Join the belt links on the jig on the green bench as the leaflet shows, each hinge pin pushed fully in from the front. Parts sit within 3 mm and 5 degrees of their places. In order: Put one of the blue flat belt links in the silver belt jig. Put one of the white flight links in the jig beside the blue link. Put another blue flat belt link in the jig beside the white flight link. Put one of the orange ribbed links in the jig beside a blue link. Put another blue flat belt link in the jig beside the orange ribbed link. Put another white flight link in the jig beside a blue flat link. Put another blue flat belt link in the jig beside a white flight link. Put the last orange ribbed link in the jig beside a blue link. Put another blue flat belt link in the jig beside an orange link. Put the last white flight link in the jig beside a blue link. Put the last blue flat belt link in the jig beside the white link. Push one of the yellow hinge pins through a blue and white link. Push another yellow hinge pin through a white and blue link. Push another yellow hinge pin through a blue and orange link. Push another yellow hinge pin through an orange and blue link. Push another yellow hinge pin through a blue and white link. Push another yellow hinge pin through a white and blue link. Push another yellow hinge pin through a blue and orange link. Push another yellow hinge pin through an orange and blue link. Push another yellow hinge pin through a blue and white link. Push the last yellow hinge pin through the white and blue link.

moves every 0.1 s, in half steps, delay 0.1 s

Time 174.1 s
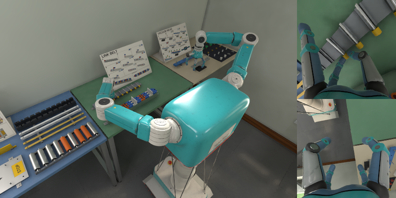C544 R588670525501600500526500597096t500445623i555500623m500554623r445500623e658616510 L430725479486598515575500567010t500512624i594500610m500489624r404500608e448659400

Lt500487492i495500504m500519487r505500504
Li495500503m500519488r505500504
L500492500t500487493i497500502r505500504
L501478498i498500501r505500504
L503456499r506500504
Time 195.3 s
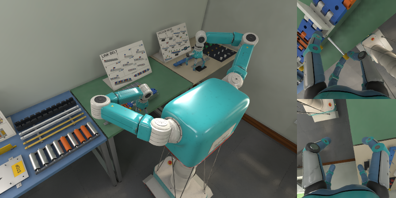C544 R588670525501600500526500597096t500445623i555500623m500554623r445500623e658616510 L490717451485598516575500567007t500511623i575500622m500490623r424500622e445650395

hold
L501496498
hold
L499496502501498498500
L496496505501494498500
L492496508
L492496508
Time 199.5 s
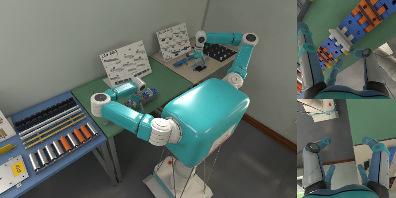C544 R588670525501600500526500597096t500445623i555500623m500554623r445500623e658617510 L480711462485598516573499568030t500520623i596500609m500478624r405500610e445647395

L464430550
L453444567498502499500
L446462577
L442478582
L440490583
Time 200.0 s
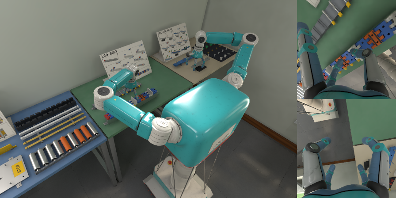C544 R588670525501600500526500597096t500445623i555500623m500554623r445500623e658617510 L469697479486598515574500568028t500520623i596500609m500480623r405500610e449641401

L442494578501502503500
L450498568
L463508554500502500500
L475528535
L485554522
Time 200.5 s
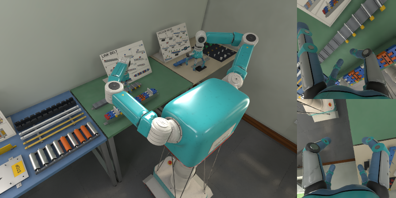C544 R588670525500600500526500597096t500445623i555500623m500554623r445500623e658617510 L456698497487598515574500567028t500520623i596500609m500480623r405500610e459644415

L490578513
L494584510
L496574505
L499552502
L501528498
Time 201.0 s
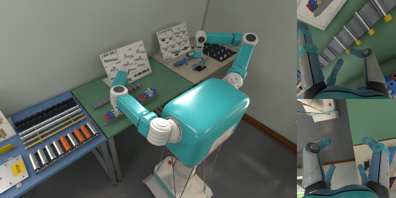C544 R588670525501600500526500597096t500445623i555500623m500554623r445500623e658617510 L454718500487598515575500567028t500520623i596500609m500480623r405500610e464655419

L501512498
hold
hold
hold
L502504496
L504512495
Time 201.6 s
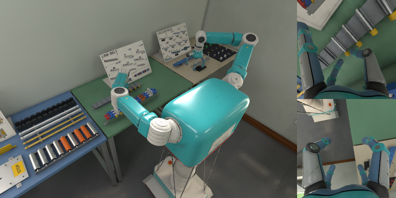C544 R588670525501600500526500597096t500445623i555500623m500554623r445500623e658617510 L453721500486598515574500567028t500520623i596500609m500480623r405500610e464657420

L503518497
L501520498t500496500m500505500
L501512498t500495500
L500502500t500495500m500505500
Lt500495500m500506500
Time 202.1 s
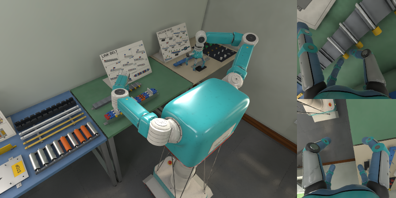C544 R588670525501600500526500597096t500445623i555500623m500554623r445500623e658617510 L454725500487598515574500567022t500517623i596500609m500482623r405500610e465660420

Lt500495500m500506500
Lt500495500m500506500
Lt500495500m500506500
Lt500497498m500505497r499500499
Lt500493495i498500501m500513492r501500500
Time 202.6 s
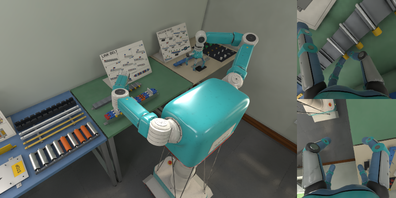C544 R588670525501600500526500597096t500445623i555500623m500554623r445500623e658617510 L454725500487598515574500567010t500511624i596500609m500488625r405500610e465660420

Lt500488492i496500504m500519487r503500503
Lt500487492i495500504m500520487r505500504
Lt500487492i495500504m500518488r505500504
Li495500504m500518489r505500504
L501494498i495500504r505500504
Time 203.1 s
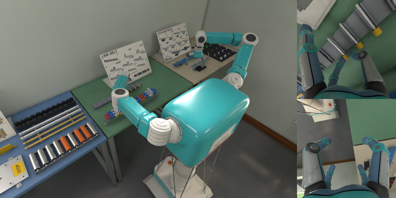C544 R588670525501600500526500597096t500445623i555500623m500554623r445500623e658617510 L454725500486598515574500567008t500511623i591500613m500490623r410500614e465660420

L501480498t500487493i494500504
L501460498
L503430497
L507408494i496500502
L508396490i495500503
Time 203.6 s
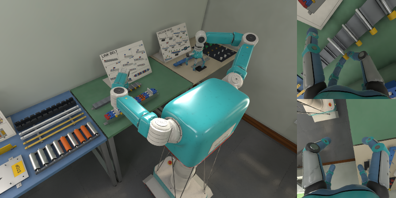C544 R588670525501600500526500597096t500445623i555500623m500554623r445500623e658617510 L454718500487598515574500567008t500511623i584500618m500490623r415500617e463655419

L515400485
L522422479
L529448471
L545476454500500500500
L562490439
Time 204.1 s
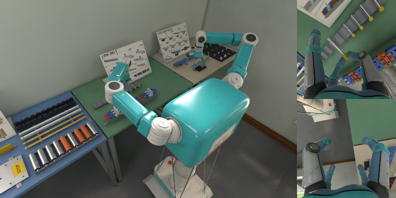C544 R588670525501600500526500597096t500445623i555500623m500554623r445500623e658617510 L458696495486598516575500567007t500511623i579500621m500490623r415500617e459643414

L573498428
L580498423500500500500
L582498422
L580498423
L579498424
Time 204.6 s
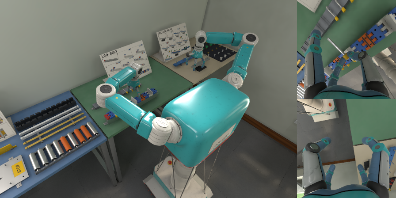C544 R588670525501600499526500597096t500445623i555500623m500554623r445500623e658617510 L477695477486598516575500567007t500511623i579500621m500490623r415500617e451639403

L575500429500500500500
L558506444
L541518459
L529548471e501518507
L524576479
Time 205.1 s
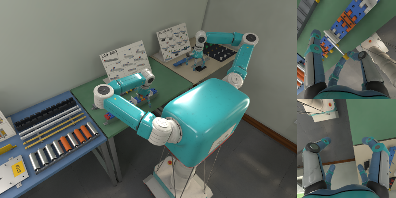C544 R588670525501600500526500597096t500445623i555500623m500554623r445500623e658617510 L494697460485597517575500567007t500511623i579500621m500490623r415500617e449639401

L514582486
L508572492
L503548497
L503524499
L501506498
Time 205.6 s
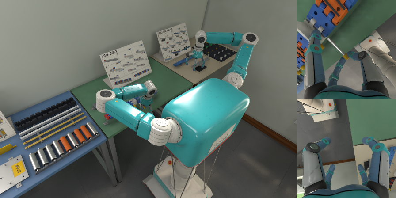C544 R588670525501600500526500597096t500445623i555500623m500554623r445500623e658616510 L497716457486598516575500567007t500511623i579500621m500490623r415500617e450649403

hold
hold
L497498503
L495498507502502501500
L492498508
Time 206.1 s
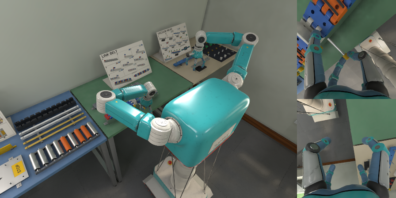C544 R588670525501600500526500597096t500445623i555500623m500554623r445500623e658616510 L497717457485598516575500567007t500511623i579500621m500490623r415500617e450649403

L492498508
L493498506
hold
L501496498
hold
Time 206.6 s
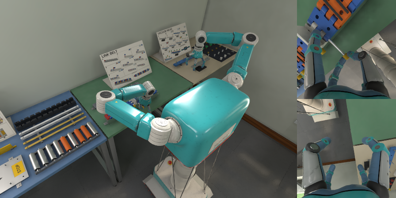C544 R588670525501600500526500597096t500445623i555500623m500554623r445500623e658616510 L495717459485597517575500566007t500511623i579500621m500490623r415500617e450650403

L500496500
L495498507
L488498514
L483498519
L480498522
L477498523
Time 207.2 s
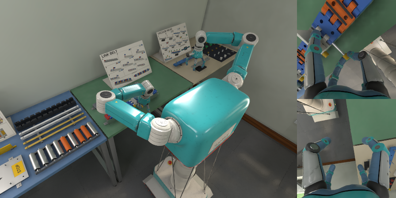C544 R588670525501600500526500597096t500445623i555500623m500554623r445500623e658616510 L493717462485597517575500566007t500511623i579500621m500490623r415500617e450650403

L477498523
L480498522
L483498521t500490494m500513493
L488498512t500496498m500505498
L496498505t500501500m500499500
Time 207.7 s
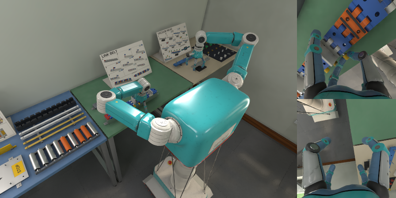C544 R588670525500600500526500597096t500445623i555500623m500554623r445500623e658616510 L487717468486597517575500566008t500511623i579500621m500490623r415500617e450650404

L497498501t500502500m500498500
Lt500503500m500497500
Lt500504500m500496500
Lt500508500i508500495m500491500r495500496
Lt500509500i510500494m500490500r494500496
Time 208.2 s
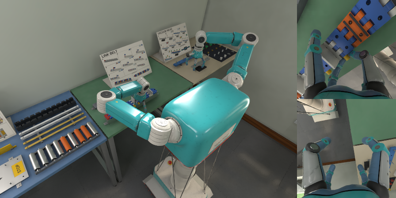C544 R588670525501600500526500597096t500445623i555500623m500554623r445500623e658616510 L486718469485597517575500566014t500514623i579500621m500487623r415500617e450650404

Lt500508500i510500493m500490500r494500495
Lt500506500i509500494m500491501r493500494
Lm500492501r494500495
Lt500501501i505500496m500493502r495500496
hold
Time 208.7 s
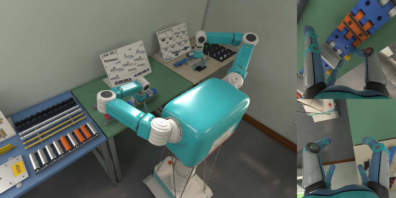C544 R588670525500600500526500597096t500445623i555500623m500554623r445500623e658616510 L487717469485597517575500566031t500524623i590500614m500480622r407500611e450650404

Lt500499500i503500497r499500499
Lt500498500i503500497m500494502
L499500497t500498500i503500497m500494503
Lt500497500i505500496
hold
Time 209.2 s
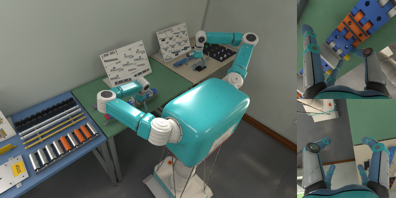C544 R588670525500600500526500597096t500445623i555500623m500554623r445500623e658616510 L487717469485597517575500566031t500523623i591500613m500479622r404500609e450650404

Lt500498500m500495502
L500500496m500495502
L504498491t500499500
L507492488
L506484492m500496502
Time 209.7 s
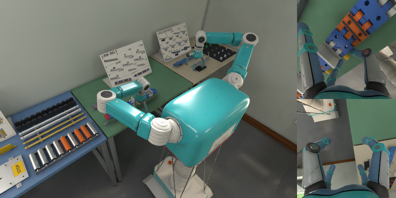C544 R588670525500600500526500597096t500445623i555500623m500554623r445500623e658616510 L487717469485597517575500566029t500521623i596500609m500479624r404500609e450650404

L502470496m500497501
L502450501m500501500
L501436503m500503498
L498430506m500504498
L496438505
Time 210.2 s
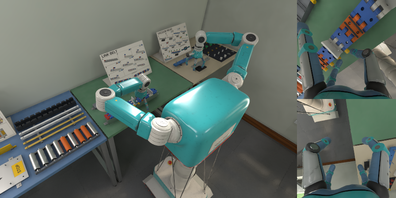C544 R588670525501600500526500597096t500445623i555500623m500554623r445500623e658616510 L488708468485597517575500566031t500520623i596500609m500477625r404500609e450644403

L494452504
L496472500499500502500
L498486499
hold
L503498499
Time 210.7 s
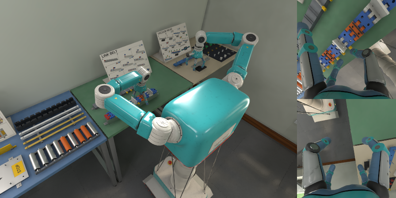C544 R588670525501600500526500597096t500445623i555500623m500554623r445500623e658616510 L486697469485597517575500566028t500520623i596500609m500479623r404500609e450639402

hold
B501500497
B507500485
B516499466
R501500503 L500500504 B522499451
R503500503 B524498447
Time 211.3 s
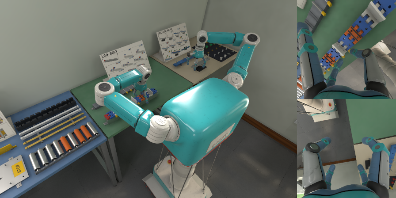C544 R591670526500600500530500595096t500445623i555500623m500554623r445500623e660616509 L488697475485597518578500563028t500520623i596500609m500479623r404500609e448639410

B522496454
B516494476
B507493499
R496496497 L497496495
L502494492
